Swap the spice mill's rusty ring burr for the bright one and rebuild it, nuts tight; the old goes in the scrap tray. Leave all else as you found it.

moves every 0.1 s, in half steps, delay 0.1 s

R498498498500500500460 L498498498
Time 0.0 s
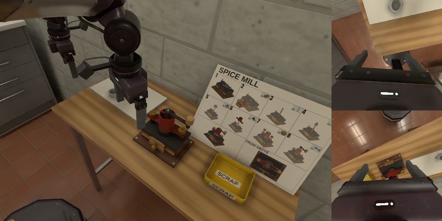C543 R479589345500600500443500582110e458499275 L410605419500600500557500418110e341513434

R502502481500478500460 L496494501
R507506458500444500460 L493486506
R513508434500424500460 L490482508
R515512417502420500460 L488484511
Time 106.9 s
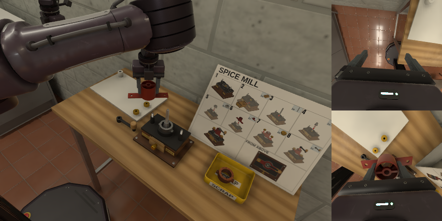C543 R489613399500600500600500506058e498522331 L384601464500600500580500440110e314513447

R552444409500554500500e503478409
R554450407498554500500e498482413
R549466414498554500500e494492426
R542486428498550500500
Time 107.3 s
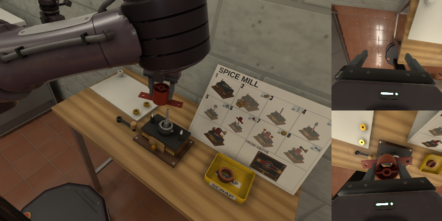C543 R502602379500600501594500465058e499517309 L384601464500600500580500440110e314513447

R527520453498540500500
R510548479500530500500
R501556494500516498500
R498546500
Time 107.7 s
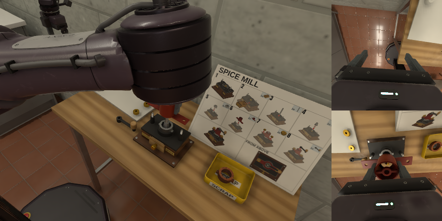C543 R507608371500600500580500440058e499521300 L385601464500600500580500440110e315513447

R498524500
R497506497
hold
hold
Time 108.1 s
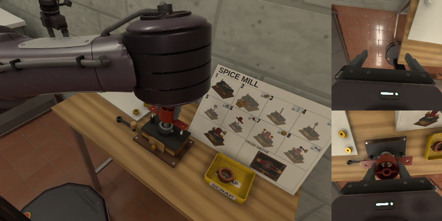C543 R507613371500600500580500440058e499523301 L385601464500600500580500440110e315513447

hold
hold
R498498502
R497498503
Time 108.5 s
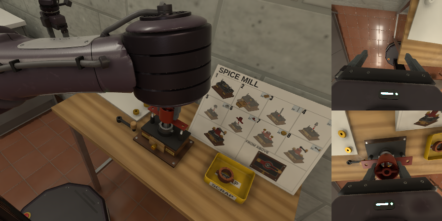C543 R507613371500600500580500440058e499523301 L385601464500600500580500440110e315513447

hold
hold
hold
R498502498
R500508498
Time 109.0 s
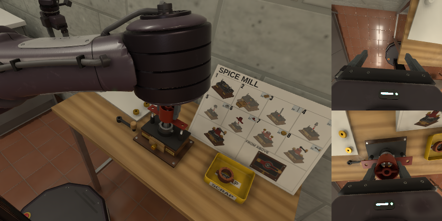C543 R507614372500600500580500440058e499523301 L385601464500600500580500440110e315513447

R500516498
R498518498
R498516498
R498510498
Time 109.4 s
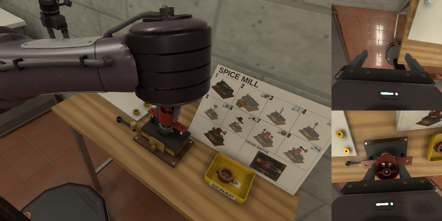C543 R507617372500600500580500440058e500524302 L385601464500600500580500440110e315513447

R497506497
R497506497
hold
hold
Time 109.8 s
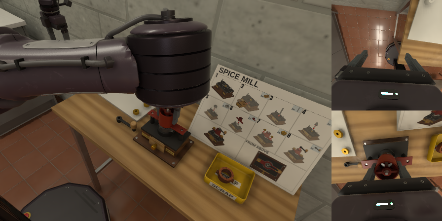C543 R507620371500600500580500440058e500525302 L385601464500600500580500440110e315513447

hold
R498504500
R498512500
R500516498
R500514498500500500518e501496514
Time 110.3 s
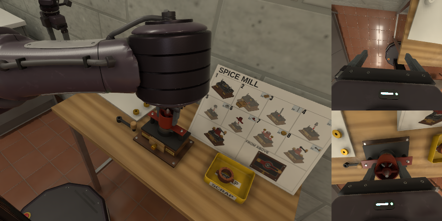C543 R507622372500600500580500440058e500525303 L385601464500600500580500440110e315513447

R498508498
hold
hold
hold
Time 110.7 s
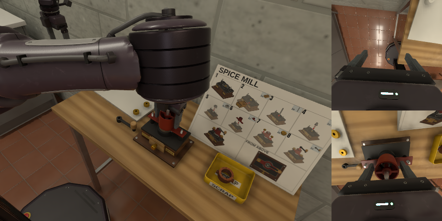C543 R507623372500600500580500440075e500525304 L385601464500600500580500440110e315513447

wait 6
R497498497
hold
hold
hold
R500474498
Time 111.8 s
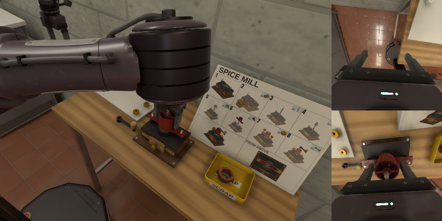C543 R506623371500600500580500440076e500525303 L385601464500600500580500440110e315513447

R498444500500498500500
R493422504500486500500
R487414507500474500467
R476436521500466500500
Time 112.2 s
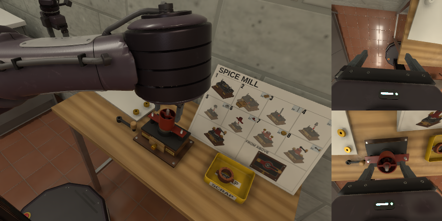C543 R506613372500600500583500444076e499522301 L385601464500600500580500440110e315513447

R463470537500462500500
R448512552498458500500e502480565
R436542565500458500500e500488586
R434562567500458500500
